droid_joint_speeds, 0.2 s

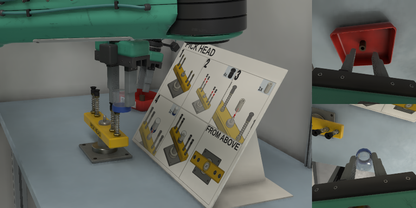R joints 95 31 -92 128 93 -88 -113, 405 -70 187, 1 0 -100, 49 -87 0, 35. L joints 74 58 -82 72 87 -93 19, 612 514 60, -20 -2 -98, 10 -99 0, 38. Torso joints 661. Base. Camera 173 -1055 460, 28 92 -27, 96 -29 2

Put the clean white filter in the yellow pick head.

[0.00, 0.00, 0.00, -0.01, 0.00, 0.00, -0.01, 0.77, 0.15, -0.26, 0.14, 0.05, 0.07, -0.26, 0.74, 0.66, -0.001, 0.000, 0.000, 0.00]
